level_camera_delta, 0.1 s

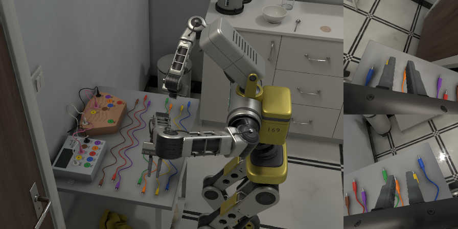R 41 1335 1704, 12 77 63, 95 11 -31, 21. L -57 1338 1202, -14 77 -62, -99 -11 9, 20. Base. Camera 1436, 1 65 76, 100 -1 0

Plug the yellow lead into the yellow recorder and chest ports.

R517534500511494490500 L512534494487507495500 B500500500
